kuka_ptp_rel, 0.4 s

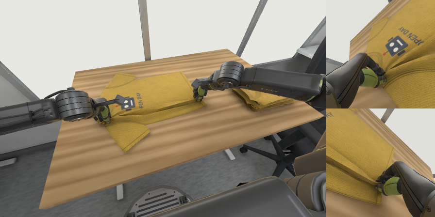R joints 94 71 -98 121 -121 62 -124, 468 -286 17, 0 0 -100, 100 4 0, 0, tips 15 39 125, 21 52 126, 4 50 125, -13 47 121, -27 49 109. L joints 91 43 -95 125 51 -83 87, 451 123 17, 0 0 -100, -100 -3 0, 0, tips 16 -37 126, 21 -52 126, 6 -52 126, -13 -47 122, -28 -49 109. Torso joints 252. Base. Head -15 49. Camera 95 -20 438, 63 -17 -76, -25 -97 0

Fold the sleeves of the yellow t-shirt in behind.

R: PTP_REL {A1 0.69, A2 0.38, A3 0.66, A4 0.66, A5 0.19, A6 0.63, A7 -0.06}
L: PTP_REL {A1 0.86, A2 -0.05, A3 0.57, A4 0.28, A5 0.61, A6 -0.88, A7 -0.31}
L: GRIP(0.0)
